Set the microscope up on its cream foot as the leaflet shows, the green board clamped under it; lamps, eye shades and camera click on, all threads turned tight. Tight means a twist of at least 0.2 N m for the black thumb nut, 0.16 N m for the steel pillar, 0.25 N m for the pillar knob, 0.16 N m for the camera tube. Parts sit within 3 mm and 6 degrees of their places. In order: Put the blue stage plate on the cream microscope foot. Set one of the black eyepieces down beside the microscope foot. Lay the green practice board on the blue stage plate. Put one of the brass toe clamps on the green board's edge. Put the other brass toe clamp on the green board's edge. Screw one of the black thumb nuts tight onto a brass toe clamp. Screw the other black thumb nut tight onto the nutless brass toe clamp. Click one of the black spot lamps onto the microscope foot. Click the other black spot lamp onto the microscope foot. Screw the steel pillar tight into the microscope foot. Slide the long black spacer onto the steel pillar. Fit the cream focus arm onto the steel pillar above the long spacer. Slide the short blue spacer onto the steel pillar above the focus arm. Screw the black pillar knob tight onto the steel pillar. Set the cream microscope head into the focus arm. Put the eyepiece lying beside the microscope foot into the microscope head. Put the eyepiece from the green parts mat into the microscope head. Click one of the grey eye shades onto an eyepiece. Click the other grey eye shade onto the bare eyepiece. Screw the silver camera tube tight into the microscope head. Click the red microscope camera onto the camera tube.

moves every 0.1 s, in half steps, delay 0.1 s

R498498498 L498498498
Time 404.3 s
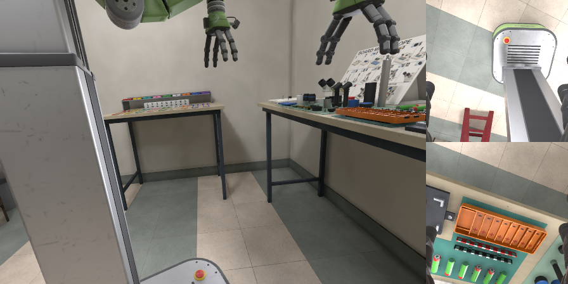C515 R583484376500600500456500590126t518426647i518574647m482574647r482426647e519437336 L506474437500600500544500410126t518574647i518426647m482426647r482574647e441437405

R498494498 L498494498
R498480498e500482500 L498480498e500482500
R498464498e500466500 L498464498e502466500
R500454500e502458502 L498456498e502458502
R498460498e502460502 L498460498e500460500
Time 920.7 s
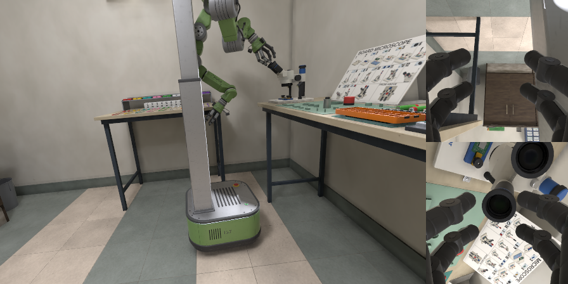C515 R589460578556583503568452555038t518473646i518527646m482527646r482473647e527443510 L485551592433574498503500400050t518533647i518467647m482467647r482533647e471451594

R522478477491482586500e577398537 Le500504500
R533488451492464569500e565414507 Le500504500
R546500413494436540500
R554512383497416515500
R555516370498408502500e498500449
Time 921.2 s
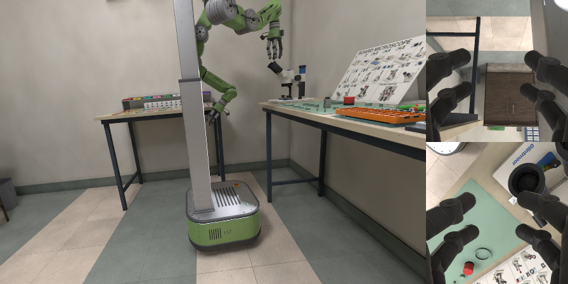C515 R596458565500600500557499582038t518473646i518527646m482527646r482473647e543422516 L485551592433574498503500400050t518533647i518467647m482467647r482533647e471452594

R555518370498404500500e500514457 Le502496502
R556518374498404498500e505518462
R559520376498404498500e508514468
R561522376498404498500e514510471
R558526374498404498500e515504473
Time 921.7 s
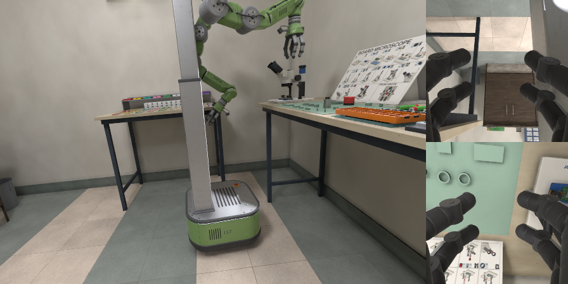C515 R611463531500600501473499596038t518473646i518527646m482527646r482473647e543424505 L485551592433574498503500400050t518533647i518467647m482467647r482533647e471452594

R548538374498402498500e511504471
R535554379497400496500
R518574386497402496500
R505588395497404496500
R500594398498404498500
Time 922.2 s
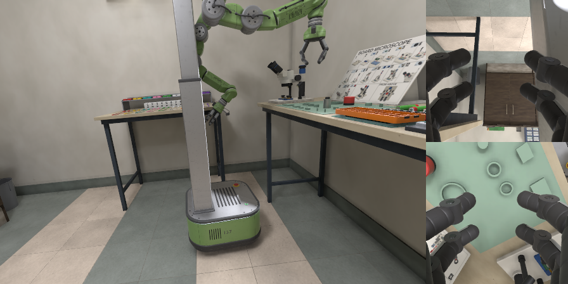C515 R621477500499600501408499538038t518473646i518527646m482527646r482473647e546427497 L485551592433574498503500400050t518533647i518467647m482467647r482533647e471452594

R500596400498404498500
R501596404497406496500
R500592418499414496500
R499578445499430496500
R500556469497452496500
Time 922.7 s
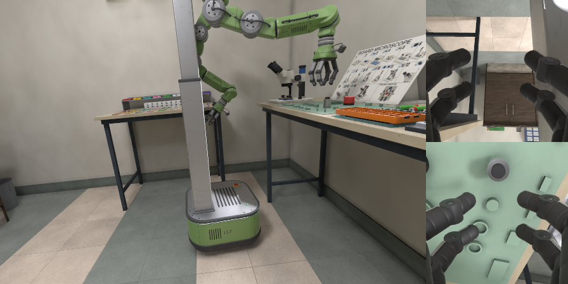C515 R621502476499600501409499458038t518473646i518527646m482527646r482473647e546433491 L485551592433574498503500400050t518533647i518467647m482467647r482533647e471452594

R500528488497476496500
hold
hold
hold
R498526502
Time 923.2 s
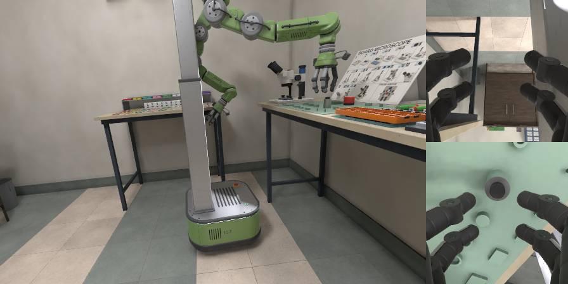C515 R621507473500600500417500444038t518473646i518527646m482527646r482473647e546435490 L485551592433574498503500400050t518533647i518467647m482467647r482533647e471452594

R496550503
R496554503
R498542500
R498524500
hold
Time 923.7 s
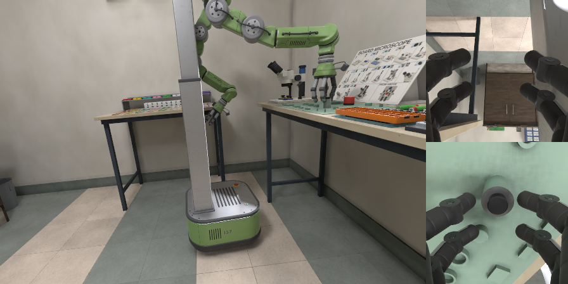C515 R620518474500600500417500444038t518473646i518527646m482527646r482473647e547438490 L485550592433574498503500400050t518533647i518467647m482467647r482533647e471452594

hold
hold
hold
Rt500502500i500498500m500498500r500503500
Rt500504500i500496500m500496500r500505500
Ri500496500r500505500
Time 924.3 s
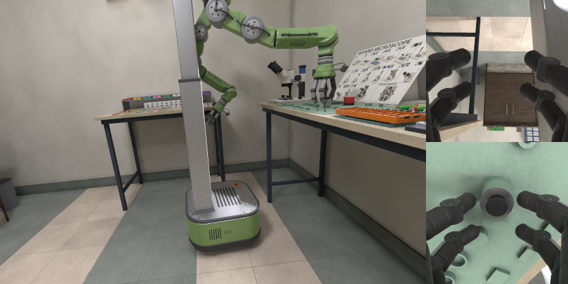C515 R620519473500600500417500444036t518474646i518526646m482526646r482474647e547438490 L485551592433574498503500400050t518533647i518467647m482467647r482533647e471452594

Rt500504500i500496500m500496500r500505500
Rt500504500i500496500m500496500r500505500
Rt500504500i500496500m500496500
Rt500501500i500498500m500499500r500503499
Rt500505498i500492497m500493498r500508497
Rt500509497i500486495m500488496r500513495
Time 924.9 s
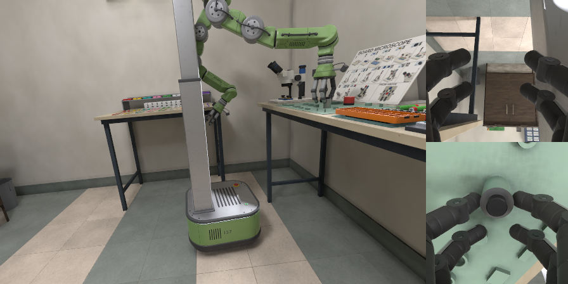C515 R620519473500600500417500444027t518479647i518522647m482520646r482481647e547438490 L485551592433574498503500400050t518533647i518467647m482467647r482533647e471452594

Rt500511496i500484494m500486495r500514495
R500496500t500512496i500483494m500489496r500511496
R500482500t500512496
R498468500
R498474500r500503499
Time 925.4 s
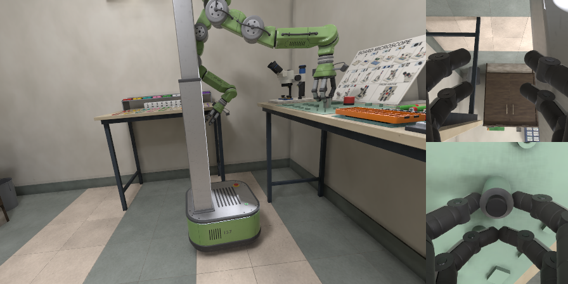C515 R620517474500600500417500444024t518480646i518520646m482508642r482495642e547438490 L485551592433574498503500400050t518533647i518467647m482467647r482533647e471452594

L498500500
hold
hold
R500486529500484500500i500484495m500498499r500502499
R500470559500466500500e491482516 Le500502500
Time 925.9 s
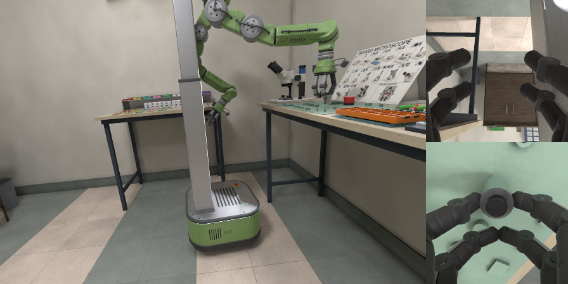C515 R620513476500600500420500440024t518480646i518521646m482508642r482495642e546437491 L485550592433574498503501400050t518533647i518467647m482467647r482533647e471452594

R499456586498452500500
R498448602500442500500t500510497m500498500r500502500
R498444613500436500500i500484495r500501500
R499444615500434500500i500485495m500499500
R501446614502434502500t500509497i500487496m500500501r500500499
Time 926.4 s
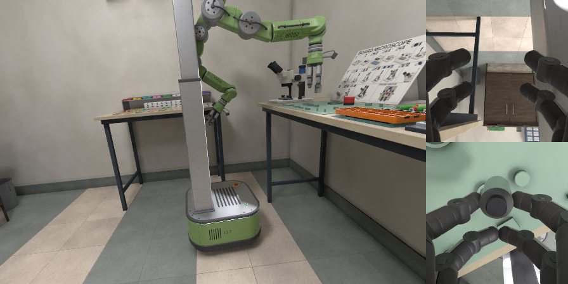C515 R620501500501600499456499410024t518480646i518520646m482508643r482494642e543432496 L485551592433574498503500400050t518533647i518467647m482467647r482533647e471452594

R500446612502434502500t500508498i500489497m500502501r500498501
R500444612502434502500t500507498i500490497m500503501r500497501e518480529
R501444614502434502500t500506498i500491498m500503501r500496502e523482534
R499444615502434502500i500492498m500504501
R499444615500434500500t500505498i500493498m500504501r500496501
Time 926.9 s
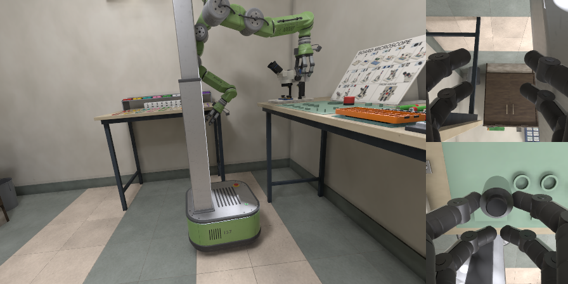C515 R621487530501600500516499401025t518480647i518521647m482511644r482491644e547427503 L485551592433574498503500400050t518533647i518467647m482467647r482533647e471452594

R501442614500434500500e532474547
R500444612502436502500i500491497m500501500r500499500e535474550 Le502496500
R500444610502436502500t500509497i500487496m500495498r500505498
R500442612502434500500t500511496i500483494m500491497r500509497
R500446610502436500500t500512496i500483494m500491497r500509497
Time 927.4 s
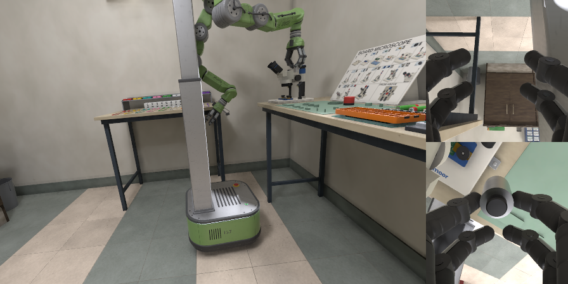C515 R621472561500600499570499428025t518480646i518521647m482512644r482491643e556418517 L485551592433574498503500400050t518533647i518467647m482467647r482533647e471451594

R499446606502438500500m500495498r500505498
R499454588502448500500t500510497i500486496m500499500r500501500e525466554
R499464566502460500500t500508498i500488497m500502501r500498501e519478543
R499480535502478500500t500506498i500491497m500504501r500496501 Le502498500
R500490508t500505499i500492498m500505502r500495502
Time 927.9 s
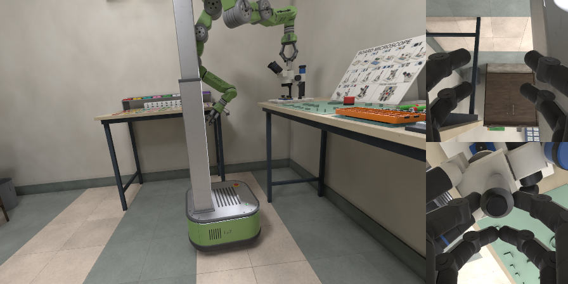C515 R621461585500600499595500468025t518480647i518521647m482509643r482494643e564407533 L485551592433574498503500400050t518533647i518467647m482467647r482533647e471452594

Rt500504499i500494498m500506502r500494502
R497500495i500495499m500505502r500495502
Rt500504499m500504501r500496501
R498498498502500500500m500502500
R498504498i500494498r500499500
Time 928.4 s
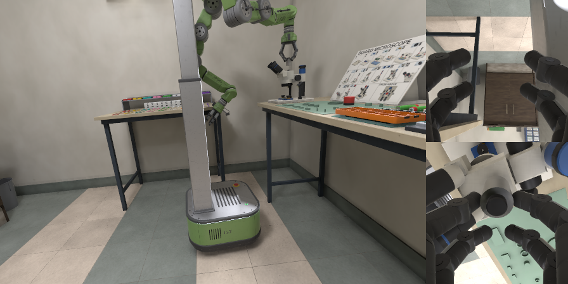C515 R621461585500600500595500469026t518479647i518521647m482516645r482486645e564407533 L485551592433574498503500400050t518533647i518467647m482467647r482533647e471451594

R499516496502502500500t500505498i500492497m500498499r500502499
R501522494t500506498i500491497m500497499r500504499
R500524492t500508497i500490496m500495498r500505498
R498524492502502500500t500509497i500487496m500494498r500506498
R499524496i500488496
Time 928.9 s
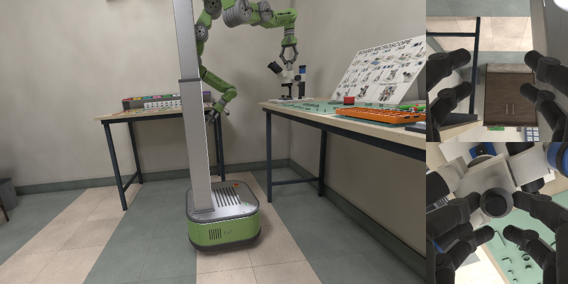C515 R622466584500600501595500468025t518480647i518521647m482513644r482490644e564409533 L485551592433574498503500400050t518533647i518467647m482467647r482533647e471451594

R498516498r500502499
R498508498t500508497i500489496m500500501
Rt500507498i500491497m500502501r500498501
Rt500506498i500492498m500503501r500497502
Rm500503501
R496498501500524500500i500493498r500497501
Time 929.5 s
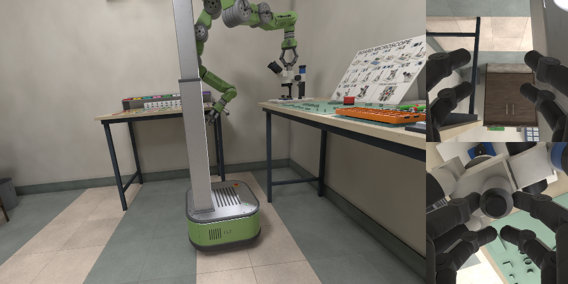C515 R622469584501600502595500468025t518480647i518521646m482511644r482491644e563412532 L485551592433574498503500400050t518533647i518467647m482467647r482533647e471451594

R489498504500568500500t500506498
R487500509500600500500i500492498r500499500
R488500511500610500500t500507498i500491498m500499500r500501500
R490498512500612500500t500508498i500490497m500498499r500503499
R495498513500612500500i500489497m500497499
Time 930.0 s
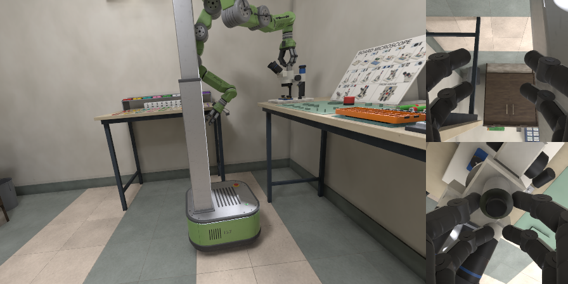C515 R619469586501600501557500418025t518479647i518521647m482513645r482489644e562415533 L485551592433574498503500400050t518533647i518467647m482467647r482533647e471451594

R497500515500612502500i500490497m500499499
R501500516500612502500t501506498i500491498m500501500r500499500
R505500513500612500500t501505498i500493498m500504501r500497501
R506500511500610500500t500503499i500494499m500505502r500495502
R510500510500610500500t500503499i500495499
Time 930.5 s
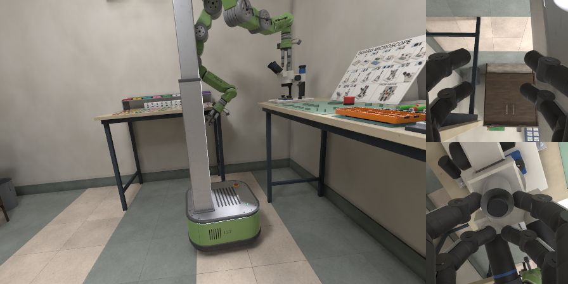C515 R619469591501600500449500414026t518480647i518521647m482513644r482490644e565419538 L485551592433574498503500400050t518533647i518467647m482467647r482533647e471451594

R512500508500612500500t500506498i500492497m500499500r500500499
R515500505502612500500i500490497m500497499r500503499
R515498501502612500500t500508498i500488497m500495499r500504499
R516498497502612500500t500508498i500486496m500495498r500505499
R515498495500612500500t500509497r500504498
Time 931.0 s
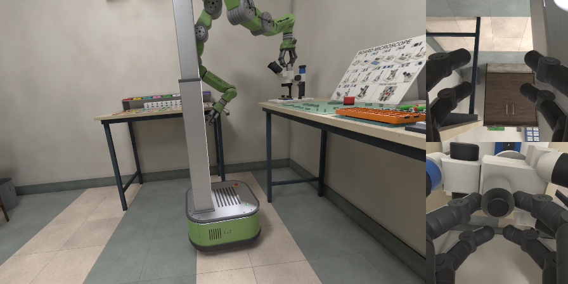C515 R623469593500600500401500490025t518480646i518521647m482512645r482490644e568420540 L485551592433574498503500400050t518533647i518467647m482467647r482533647e471451594

R514498491500612502500t500507498i499489497m500500499r500501500
R512500487502610502500t500505498i499491497m500503501r500497501
R509500486502610500500t500504499i499493498m500505502r500495502
R507498484500610500500t501503499i499494498m500505502r500495502
R505498483500610500500i499495498m500504501r500496501
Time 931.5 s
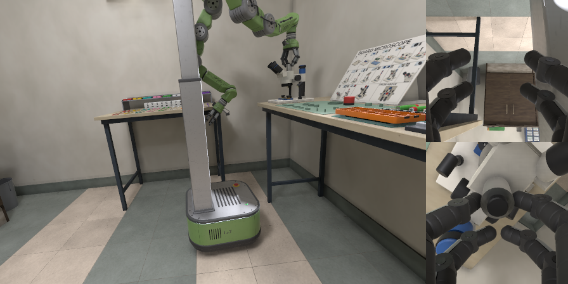C515 R627469591499600501441499580025t518480647i518521647m482512644r482491644e571422540 L485551592433574498503500400050t518533647i518467647m482467647r482533647e471451594

R500500482500612500500i499494499
R496500480500612500500t500505499i499492498m500499500r500500499
R494498481500612502500t500508498i499489497m500495499r500505499
R490500482500612502500t500510497i499487496m500493498r500507498
R487500484500612500500t500509497i499488496m500496498r500505498
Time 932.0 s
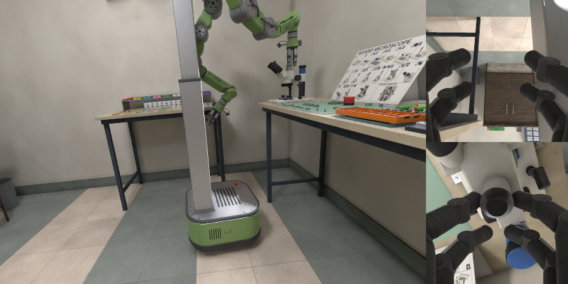C515 R627469586500600501539499592025t519480647i518521647m482514645r482488645e571427537 L485551592433574498503500400050t518533647i518467647m482467647r482533647e471451594

R485498487500612500500t500507498i499490497m500501500r500499500
R484498491500610500500t500505498i499492498m500504501r500496501
R487500495500586502500t500504499i499494498m500505502r500495502
R493500497500542502500t500504499i499495499m500505502r500495502
Ri499495499
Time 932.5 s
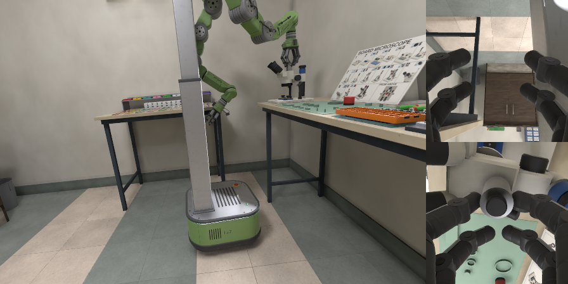C515 R624469584501600502598499520026t518479647i518521647m482513644r482489644e568431535 L485551592433574498503500400050t518533647i518467647m482467647r482533647e471451594

Ri499495499
Ri499495499
R500498498500494500500t500502499i500498499
R502498498500484498500t500501500i500500501m500499500r500501500
R504500499500458498500t500499500i500501500m500501500r500499500
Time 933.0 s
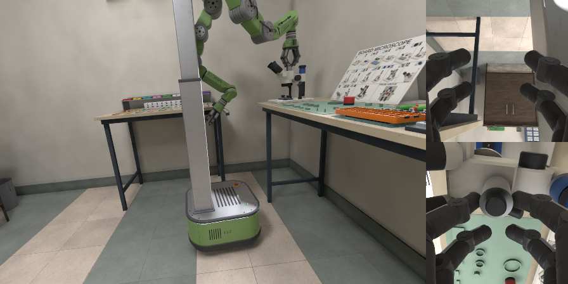C515 R624469584500600502598499521027t518478647i518521647m482516646r482486646e568431535 L485551592433574498503500400050t518533647i518467647m482467647r482533647e471451594

R509500502500422500500t500498500i500502500m500502500r500498500
R511498506500396500500t500497500i500502500m500503500r500497500
R512498510500390500500t500497500i500503500m500503500r500497500
R508498511500390498500t500497499i500503499m500506500r500491500
R505498513500390498500m500506500
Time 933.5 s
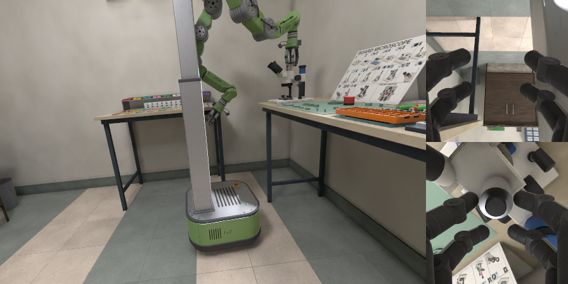C515 R627469586499600501545499589034t518475647i518525647m482520646r482482646e571427537 L485551592433574498503500400050t518533647i518467647m482467647r482533647e471451594

R501498514502390498500m500505501r500493501
R497498515502390500500t500501500m500503501r500496501
R495500513500390500500t500501500
R492498512500388498500m500501500
R488498511500388498500
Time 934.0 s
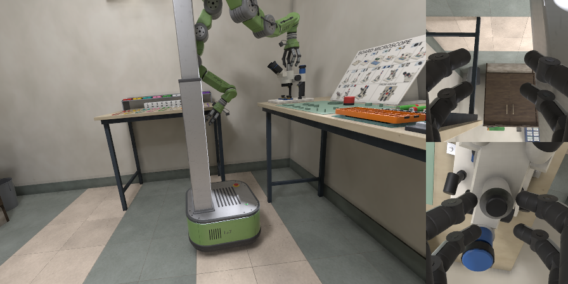C515 R627469591500600501447499585035t518475646i518526646m482525647r482475647e571423540 L485551592433574498503500400050t518533647i518467647m482467647r482533647e471451594

R486500509500390500500
R485498507502390500500
R482498504502390498500
R482500500500390498500
R481498496500390500500
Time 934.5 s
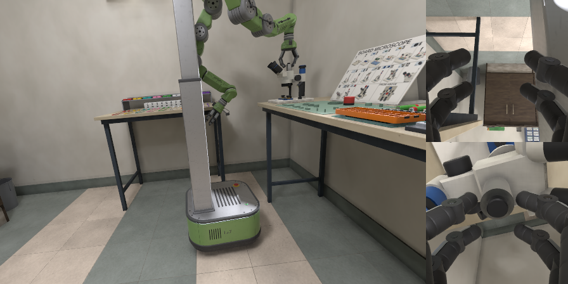C515 R624469593500600501400500508035t518475646i518526646m482525647r482475647e569421540 L485551592433574498503500400050t518533647i518467647m482467647r482533647e471451594

R482498493500390500500
R484500489500390500500
R485500487500390500500e485488487 Le500502500
R487498484500390500500
R490498482500390500500
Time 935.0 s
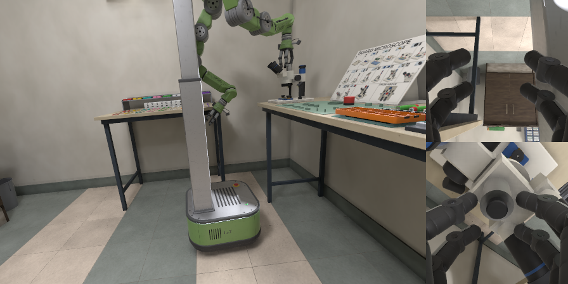C515 R619469590500600500450500413035t518475646i518526646m482525647r482475647e565419537 L485551592433574498503500400050t518533647i518467647m482467647r482533647e471452594

R494498481500390500500
R498498480500390500500
R500498482500390500500
R503500483502390500500
R507500484502390500500
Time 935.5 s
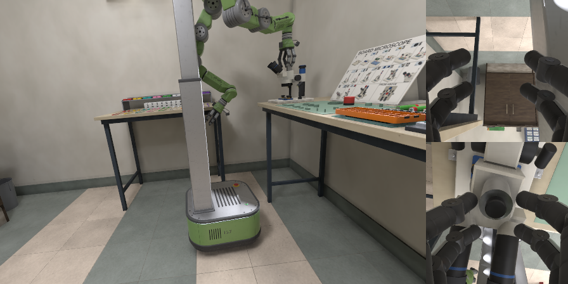C515 R619469586500600500539500408035t518475646i518526646m482525647r482475647e563417534 L485551592433574498503500400050t518533647i518467647m482467647r482533647e471452594

R507498486500414498500
R502498491500458498500
hold
R498498498
hold
R498498498500500500500
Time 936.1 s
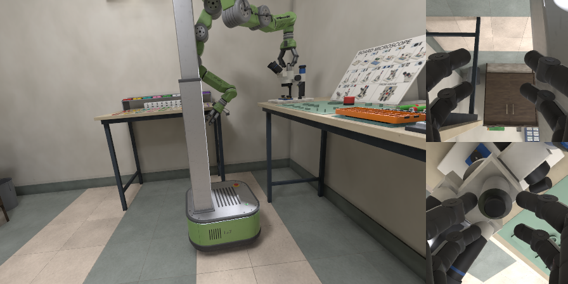C515 R620469585500600501578500438035t518475646i518526646m482525647r482475647e563414533 L485551592433574498503500400050t518533647i518467647m482467647r482533647e471452594

Rt500502500i500498500m500497500r500503500
Rt500504500i500496500m500495500r500505500
Rt500504500i500496500r500505500
Rt500504500i500496500m500495500r500504500
Rt500499500i500496500r500503500
Rt500503499i500496499m500496499r500505499
Rt500507498i500490497m500491497r500510497
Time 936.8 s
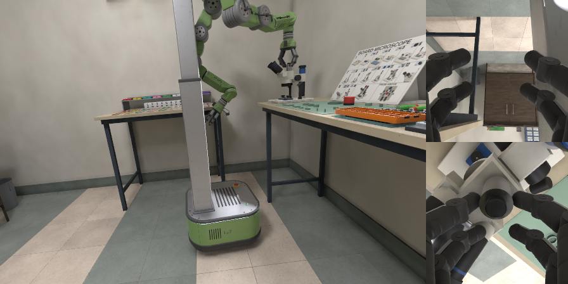C515 R620469585500600501578500438028t518478647i518522647m482519647r482481647e563414533 L485551592433574498503500400050t518533647i518467647m482467647r482533647e471452594

Rt500511496i500486495m500487495r500513495
R498498498500508500500
R495498503500546500500t500512496i500486495m500492497r500508497
R489498508500588500500r500504499
R490498512500610500500
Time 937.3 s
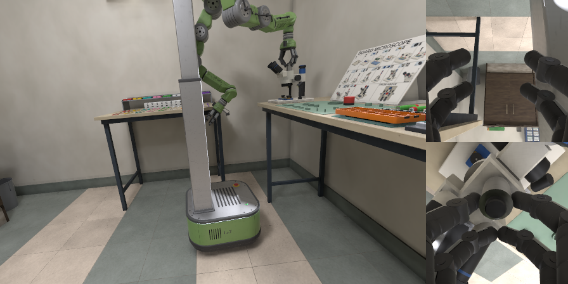C515 R620469585500600500562500421025t518479646i518520646m482507642r482493642e563416533 L485551592433574498503500400050t518533647i518467647m482467647r482533647e471452594

R495498513500614500500t500511497i500485495
R499498515500614500500
R501498514500614500500
R505498513500612498500t500510497i500486496m500499500r500501500
R508498511500614498500t500509497i500488496m500500501r500499500
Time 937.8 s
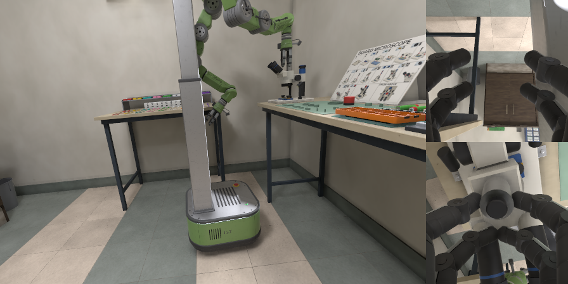C515 R619469589500600500472500404025t518480646i518520646m482507642r482494642e564419536 L485551592433574498503500400050t518533647i518467647m482467647r482533647e471452594

R510498508500614500500t500507498i500489497m500502501r500498501
R511500506500614500500t500506498i500491497m500503501r500497501
R513498504500612500500t501505498i500492497m500504501r500496501
R514498499500614500500t501504499i500493498m500504501r500496501
R515500495500614500500t500505499i500492498m500502501r500498501
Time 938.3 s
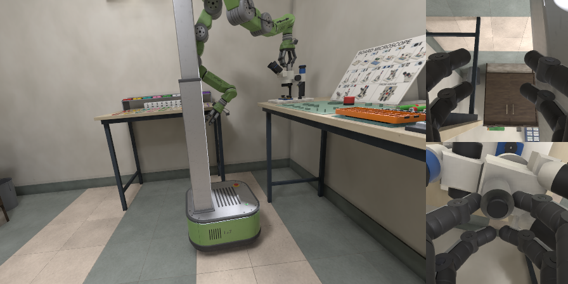C515 R622469592500600499403500476026t518480646i518521647m482510644r482491644e568420540 L485551592433574498503500400050t518533647i518467647m482467647r482533647e471452594

R515498493500614498500t500508498i500488496m500497499r500503499
R513498491500612498500t500509497i500485495m500494498r500506498
R512498487500614500500t500509497
R509498486500614500500t500508498i500488497m500498500r500502500
R507498482500614500500t500506498i500490497m500502501r500498501
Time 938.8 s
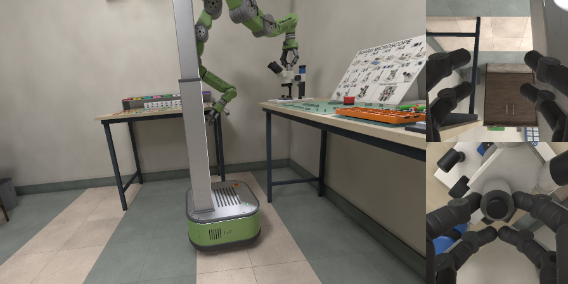C515 R626469591499600499431500573025t518480646i518521646m482507643r482493643e571422540 L485551592433574498503500400050t518533647i518467647m482467647r482533647e471452594

R502498481500614500500t500505499i500492498m500504502r500496502
R500498482500612500500t500504499i500494498m500505502r500495502
R496498480500612498500t500503499i499495499m500505502r500495502
R494500481500614498500m500504501r500496501
R491500484500614500500t500503499i499496499m500504501r500496501
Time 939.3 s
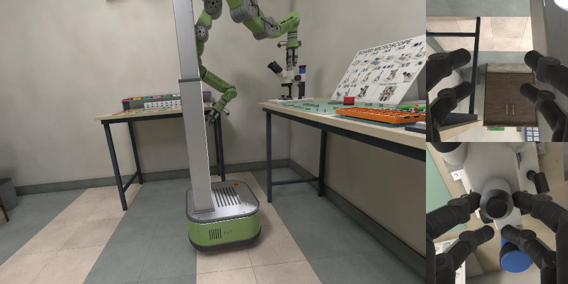C515 R627469586500600500539500592026t518479647i518521647m482513645r482488645e570427537 L485551592433574498503500400050t518533647i518467647m482467647r482533647e471452594

R487500484500614502500i499496499
R484498489500614500500i499496499
R484500491500606500500t500504499i499494499m500499500r500501500
R487498496500566500500t500506499i499492498m500497499r500503499
Rt501506498m500496498r500504498
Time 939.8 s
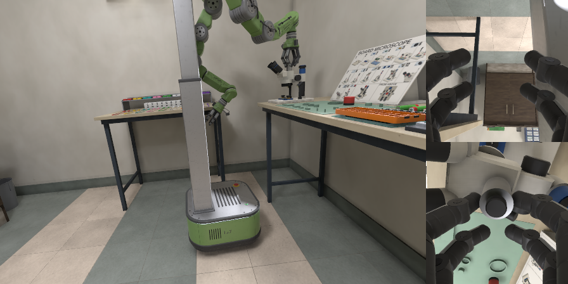C515 R624469584500600501597500523026t518479647i518521647m482515646r482485646e569431536 L485551592433574498503500400050t518533647i518467647m482467647r482533647e471452594

Ri499493498m500498499r500502499
R500500498500500500500t501504499i499494498m500501500r500499500
Rt500503499i499495498m500502501r500498501
Ri499495499
R498498498500498500500t500503499i499497499
